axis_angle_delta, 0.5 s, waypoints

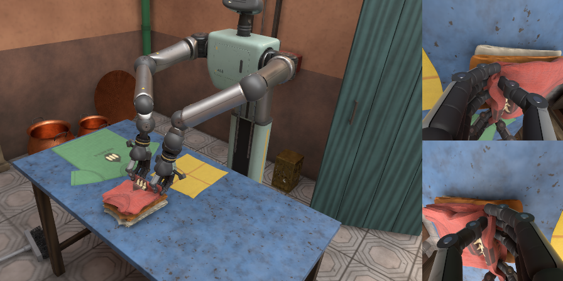R 667 -60 878, 26 -1 -97, -97 1 -26, 5, tips 0 -16 144, 23 -3 144, 0 7 149, -23 1 146. L 659 67 877, 19 -18 -96, 98 3 19, 5, tips 0 15 144, 23 3 145, 0 -7 148, -23 0 146. Base. Camera 1403 881 1716, -70 -53 -48, -63 77 6

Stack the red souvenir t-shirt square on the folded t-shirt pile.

right position: -0.8 0.0 -0.6; rotation: -0.11 0.98 -0.13 1.4; gripper: 0.0; thumb: 0.0 1.1 -0.4; index: 0.0 0.0 0.0; middle: 0.0 -1.2 -0.5; ring: 0.0 -0.4 -0.2
left position: -0.7 0.0 -0.7; rotation: -0.07 1.00 -0.06 1.2; gripper: 0.0; thumb: 0.0 -1.0 -0.4; index: 0.0 0.2 -0.1; middle: 0.0 1.0 -0.4; ring: 0.0 0.4 -0.2
base: 0.0 0.0 0.0
